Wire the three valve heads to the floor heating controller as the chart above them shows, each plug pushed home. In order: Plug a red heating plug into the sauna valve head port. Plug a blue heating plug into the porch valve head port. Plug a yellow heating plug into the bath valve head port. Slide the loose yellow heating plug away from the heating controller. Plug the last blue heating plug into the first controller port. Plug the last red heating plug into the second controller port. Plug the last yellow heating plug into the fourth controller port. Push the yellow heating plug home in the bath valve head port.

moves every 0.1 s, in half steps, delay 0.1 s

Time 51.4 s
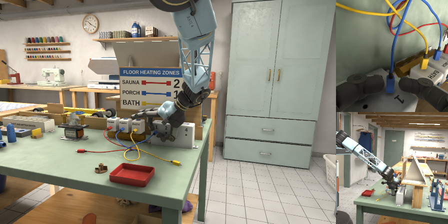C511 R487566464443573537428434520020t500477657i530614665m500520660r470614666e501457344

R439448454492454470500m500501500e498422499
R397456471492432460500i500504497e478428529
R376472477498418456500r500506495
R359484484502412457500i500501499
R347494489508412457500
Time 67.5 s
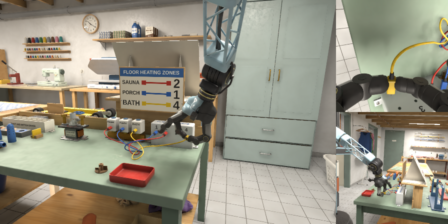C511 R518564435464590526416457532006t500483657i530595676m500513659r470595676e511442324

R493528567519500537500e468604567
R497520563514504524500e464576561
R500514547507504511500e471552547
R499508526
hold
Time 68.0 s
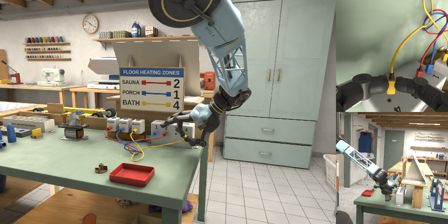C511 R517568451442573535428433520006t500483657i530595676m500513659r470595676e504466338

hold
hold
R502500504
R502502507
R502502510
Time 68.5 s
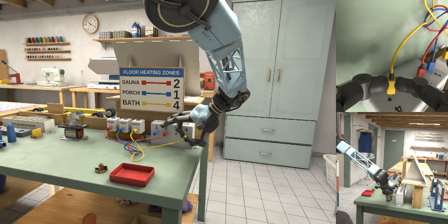C511 R517568452442573536428433520006t500483657i530595676m500513659r470595676e503467339

R502500510
R504498511
R503500513
R503500513
R504500514
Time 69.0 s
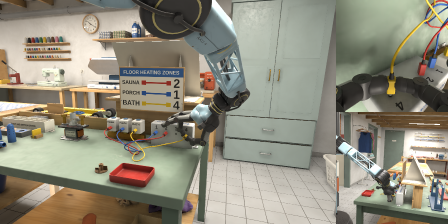C511 R518568454442573536428433520006t500483657i530595676m500513659r470595676e501469343

R505500512
R504500514
R504500517
R504500517
R503500513
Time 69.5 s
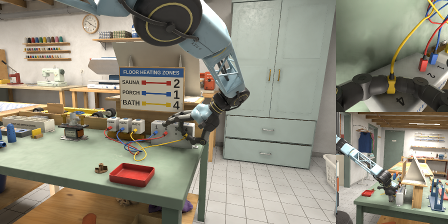C511 R519569457442573535428433520006t500483657i530595676m500513659r470595676e498472347

hold
hold
R502498504
R500498497
hold
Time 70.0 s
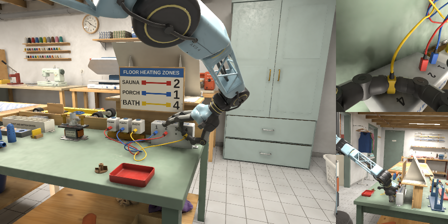C511 R519569458442573536428433520006t500483657i530595676m500513659r470595676e498472346

R500500497
R498500499
hold
Rt500512493m500479487
Rt500504498m500492497
Rt500499500m500499500
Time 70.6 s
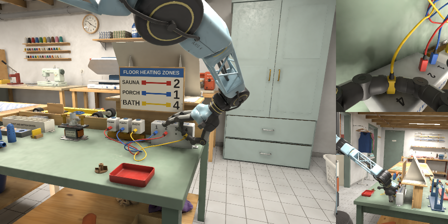C511 R519569457442573536428433520006t500483657i530595676m500513659r470595676e498471346

Rm500501500
hold
Rt500499499m500500499
Rt500497499m500502499
Rt500495500i500510495m500505500r500510495
Rt500495501i500519489m500506500r500519489
Rt500498501i500520488m500504500r500520488
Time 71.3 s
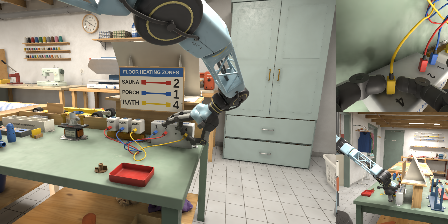C511 R518569457442573535428433520014t500479657i530596675m500517659r470597675e498471346

R503496497i500519487r500518488
R511480481t500499500i500513491m500501500r500511492
R519460461i500508493r500507494
R517428446i500504497r500504497
R503404440i500502498
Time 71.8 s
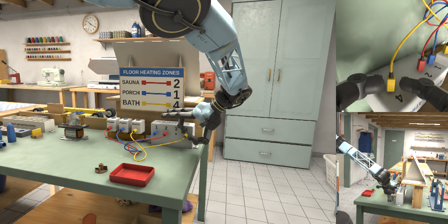C511 R521565453442573536428433521021t500477657i530622659m500521660r470622660e502466341

R481388448498498499500t500500501
R463382456498498496500r500501499e529378425
R459384465494498482500i500503497e516370428
R464390465490500468500i500503497e507370430
R474400463490500465500e495376441
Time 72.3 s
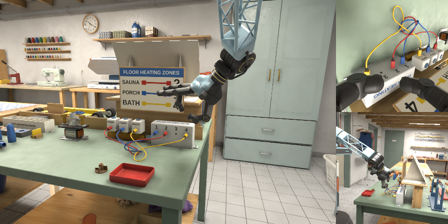C511 R517541442445576535426436521022t500476658i530621660m500521660r470624657e511436321

R482412459492500472500i500505496e483382455
R489432460494498482500e483408465
R491452467i500504496
R495474481i500501499
R498490493499500502500
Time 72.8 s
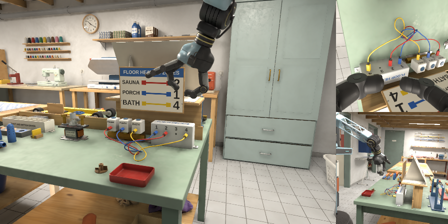C511 R512518431465589530413458525022t500476658i530625657m500521660r470625657e509409308

hold
hold
R488524508500500500500t500501500
R472550518501500498500m500499500
R443568541501498493500t500504498i500496503m500494498r500496504
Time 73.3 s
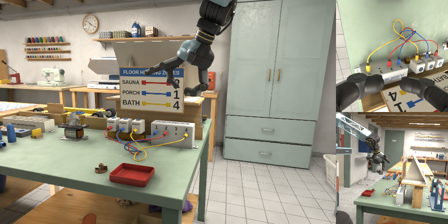C511 R511518430465589530413458525022t500476658i530625657m500521660r470625657e509409308

R420570558502496488500t500500499i500499500m500500501r500500501
R404572568500494487500t500504498i500498502m500495498r500497502
R403574570500494487500t500500501i500503498m500501501r500501499
R404574568500494487500r500503497
R402574564501494490500r500503497
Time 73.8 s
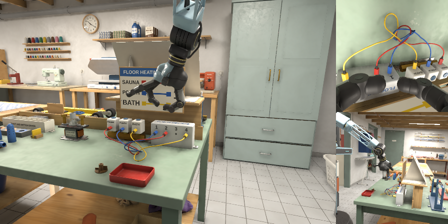C511 R491537444471591529409465521015t500479657i530624658m500517659r470620661e504412327

R401576563501492490500r500505496e456528599
R405576561501492490500
R417568558499494492500
R434560551498496493500
R459548539r500502498
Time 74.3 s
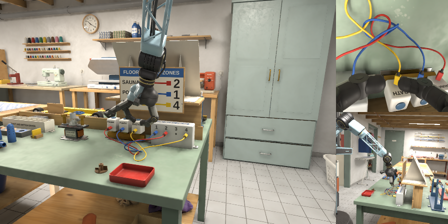C511 R467557460477594526405472516017t500479658i530625657m500519660r470623658e492419352

R478538529
R494522513
hold
hold
R500498500r500503497
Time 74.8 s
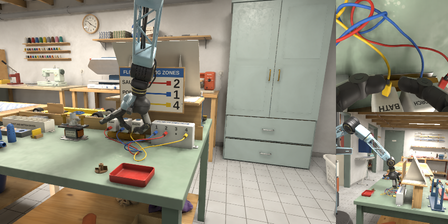C511 R461565467478594526405474515017t500478658i530625657m500519660r470623659e486425361

hold
R501508506
R499518510
R500524513
R500520513501500498500
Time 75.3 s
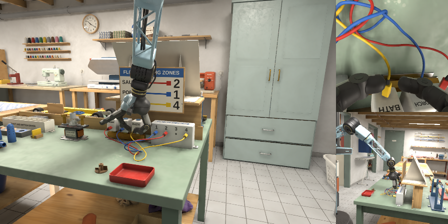C511 R461566468478594526405474515017t500478658i530625657m500519660r470622659e486427361

R499512507
hold
hold
hold
Rt500504500m500497500r500502498
Rt500505500m500495500
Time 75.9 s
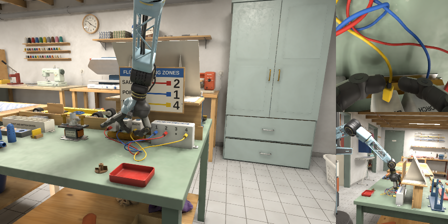C511 R461569469479594526404474515017t500478658i530625657m500519660r470622659e485430363

Rt500502500
Rt500499500m500495500
Rm500495500
Rm500495500
Rm500495500
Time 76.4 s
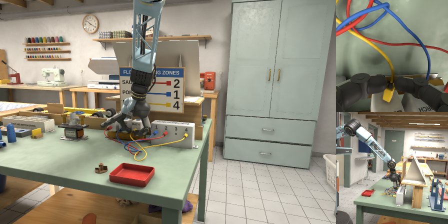C511 R461569469479594526404474515009t500480658i530625657m500512660r470621660e485430363

Rm500495500
Rm500495500
Rt500507497i500498502m500492495r500502498
Rt500512495i500493506m500487491r500497502
Ri500491508m500487491r500493505
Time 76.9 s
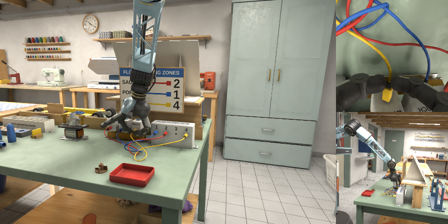C511 R461569469479594526404474515004t500480658i530625657m500507660r470621660e485430363

R500498503t500512494i500491507m500485490r500492506
R501498506t500513493i500492506m500482488r500495503
R502500510t500514492i500492506m500480486r500499501
R503498513t500516491i500492505m500477484r500501499
R503498515t500517490i500493505m500475482r500502498
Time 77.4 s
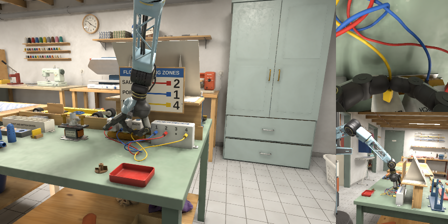C511 R462570469479594526405474515000t500484657i530613667m500506659r470606672e485430363

R503496521t500518489m500473480
R503496521i500496502r500503498
Ri500501499
R503496521
Ri500498501
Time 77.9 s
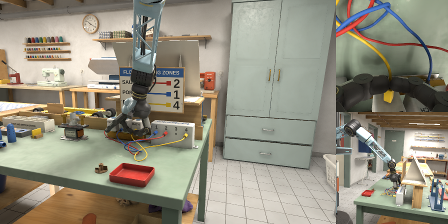C511 R462570469479594526405474516000t500485657i530604672m500506659r470604673e485431363

hold
R502496517
R498496506i500497502
R497496500
hold
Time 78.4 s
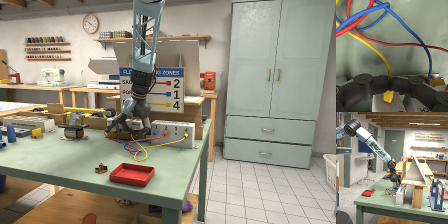C511 R462570469479594526405474516000t500485657i530602673m500506659r470605672e485430363

Ri500500499
hold
Rt500518489i500500499
R500500500500500500500i500496502
Ri500494503
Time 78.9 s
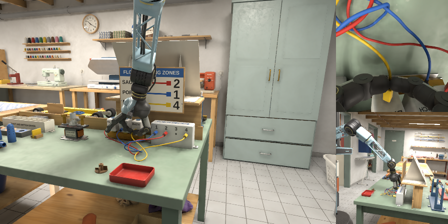C511 R462569469479594526405474515000t500485657i530601673m500506659r470605672e485430363

hold
hold
Rt500517490i500500499m500475482r500505497
Rt500509494i500511494m500487490r500510493
Rt500498499i500520488m500505498r500515489
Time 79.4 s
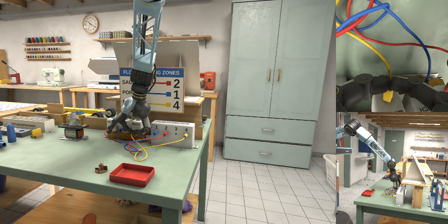C511 R462569469479594526405474515000t500485657i530595676m500506659r470605672e485429363

Rt500493501i500521487m500514501r500511492
Rt500492502i500516489m500515501r500507494
Rt500492502i500511492r500506494
Rt500496501i500508494m500504501r500506495
Rt500499499
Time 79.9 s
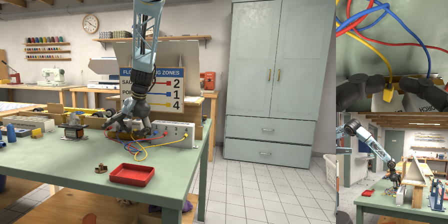C511 R462569469479594526405474515021t500477658i530622659m500521660r470621660e485430363

R501492493t500499499m500501500
R501472480m500501500
R501444464
R495416449500498500500
R486398442500498497500e507398448
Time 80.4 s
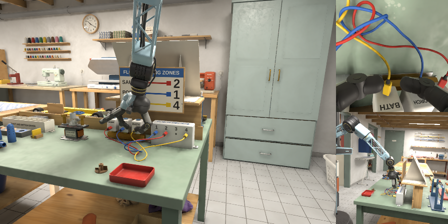C511 R462562464479594527404475515023t500476657i530625657m500522660r470625657e486423360

R475388445496500489500e494392451
R470390452496500483500e483398457
R472404456496500486500e481410461
R483424457e484426463
R490448463e490448468
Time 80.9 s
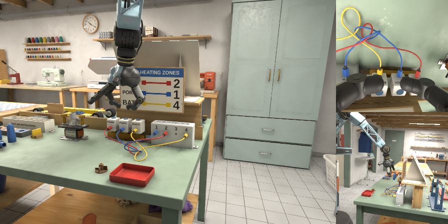C511 R456536451489596526402484515023t500476657i530625657m500522660r470625657e484396348

R493468474e496470476
R495486488e502490488
Re503500497
hold
hold
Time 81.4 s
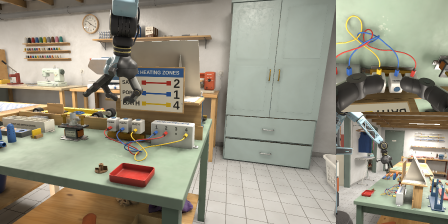C511 R455530446488596525402484515023t500476657i530625657m500522660r470625657e483388343

hold
hold
hold
hold
hold
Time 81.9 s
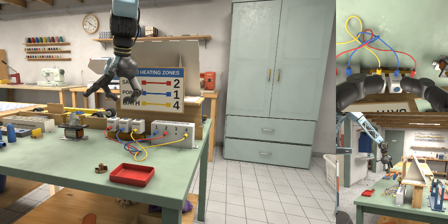C511 R455530446488596525402484515023t500476657i530625657m500522660r470625657e483389343

hold
hold
hold
hold
hold
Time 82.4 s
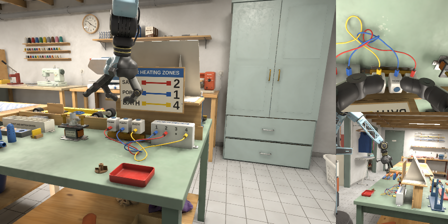C511 R455530446488596525402484515023t500476657i530625657m500522660r470625657e483389343

done
